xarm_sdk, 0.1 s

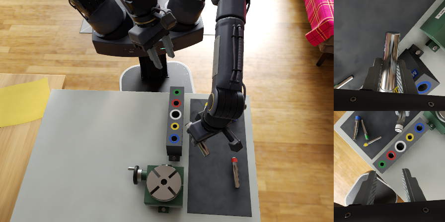R 471 42 285, 23 22 -95, 65 -76 -2, 38. L 637 120 84, -2 -22 -97, 40 -90 20, 22. Camera 957 19 874, -48 2 -88, 12 99 -5
right.set_servo_cartesian([470.7, 41.5, 285.0, -178.5, -18.5, 39.8])
right.set_gripper_position(297)
left.set_servo_cartesian([637.1, 119.9, 84.1, 168.6, 6.4, 22.6])
left.set_gripper_position(172)

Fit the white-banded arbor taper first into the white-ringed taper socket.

right.set_servo_cartesian([476.0, 19.2, 290.5, -184.7, -22.7, 42.9])
left.set_servo_cartesian([630.6, 111.7, 127.8, 164.1, 15.2, 23.3])
left.set_gripper_position(2)
